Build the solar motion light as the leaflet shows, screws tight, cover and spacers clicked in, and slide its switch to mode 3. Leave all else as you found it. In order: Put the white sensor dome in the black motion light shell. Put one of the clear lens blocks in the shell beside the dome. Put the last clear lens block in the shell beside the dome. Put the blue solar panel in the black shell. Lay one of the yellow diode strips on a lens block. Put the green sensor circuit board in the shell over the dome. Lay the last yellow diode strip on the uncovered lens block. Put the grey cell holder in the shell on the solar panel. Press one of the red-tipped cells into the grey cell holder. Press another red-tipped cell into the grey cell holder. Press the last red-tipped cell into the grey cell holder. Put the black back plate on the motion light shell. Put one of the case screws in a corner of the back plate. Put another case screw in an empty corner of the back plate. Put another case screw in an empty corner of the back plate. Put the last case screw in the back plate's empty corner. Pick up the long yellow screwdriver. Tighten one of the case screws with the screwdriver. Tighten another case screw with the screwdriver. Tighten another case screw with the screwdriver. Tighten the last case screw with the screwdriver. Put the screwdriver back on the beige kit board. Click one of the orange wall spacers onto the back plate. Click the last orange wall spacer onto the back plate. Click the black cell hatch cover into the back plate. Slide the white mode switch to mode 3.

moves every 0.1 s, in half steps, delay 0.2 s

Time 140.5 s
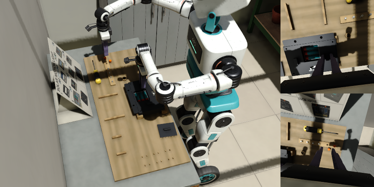C550 R451832607500600500472500596037e510764653 L505845554500600500473500596023e529776482

L522446420
L528466404
L530484395
R501500498 L528494394
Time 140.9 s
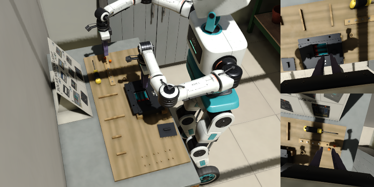C550 R451832607500600500472500596037e510764653 L508833542499600500473499596023e533771471

R502502491 L530498395
R505506481500500500488 L530498395
R513514456 L530498395
R519522430 L530498395
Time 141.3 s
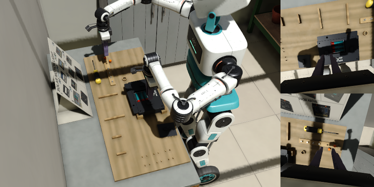C550 R451832607500600500472500596037e510764653 L514831522499600501473499596023e546770450

R525530409 L528498394
R528534404 L528498394
R527536401 L530498395e595496454
R528540406 L530498395e597492464
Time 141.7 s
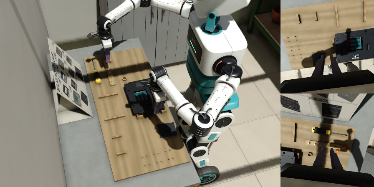C550 R455837592500600500472500596025e507766646 L522830495500600501473499596023e566771434

R520542426 L528500396
R514538449 L526504402
R507524472 L521508421
R503512490 L516508443
